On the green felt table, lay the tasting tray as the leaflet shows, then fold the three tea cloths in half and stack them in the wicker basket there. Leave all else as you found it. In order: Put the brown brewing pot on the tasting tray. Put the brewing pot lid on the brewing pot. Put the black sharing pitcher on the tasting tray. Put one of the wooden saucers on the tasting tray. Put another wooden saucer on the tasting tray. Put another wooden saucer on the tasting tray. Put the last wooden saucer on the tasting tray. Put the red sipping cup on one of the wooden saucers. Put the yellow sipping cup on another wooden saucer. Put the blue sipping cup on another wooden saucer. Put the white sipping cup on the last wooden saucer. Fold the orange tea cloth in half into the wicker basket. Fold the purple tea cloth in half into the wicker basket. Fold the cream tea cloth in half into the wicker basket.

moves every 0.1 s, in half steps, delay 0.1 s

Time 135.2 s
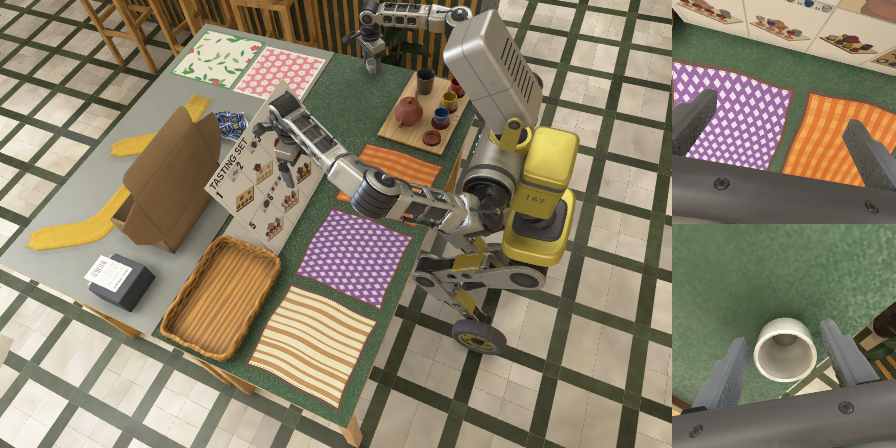C558 R504794591500600500450500587062e571737565 L453747442500600500540500592110e501704389

hold
R500500500500500500497
R500500500500500500497
R500500500500500500497
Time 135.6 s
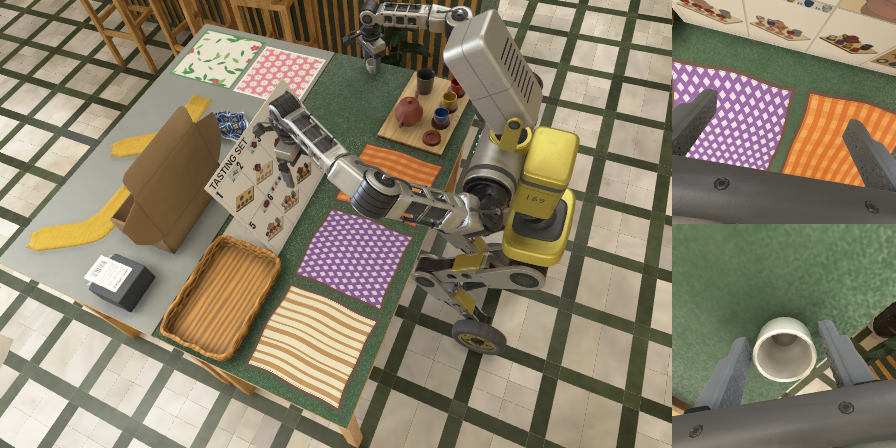C558 R504794591500600500450500587059e571737565 L453747442500600500540500592110e501704389

hold
R500500500500500500497
hold
R500500500500500500497
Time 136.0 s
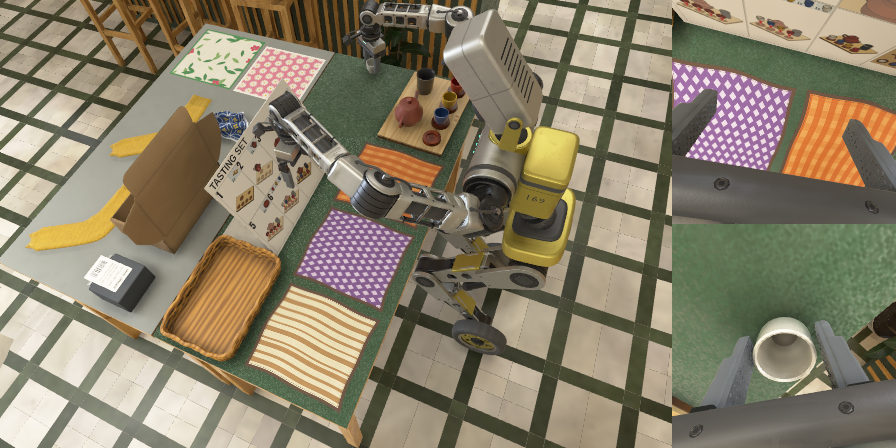C558 R504794591500600500450500587053e571737565 L453747442500600500540500592110e501704389

hold
R500500500500500500497
hold
R500500500500500500497
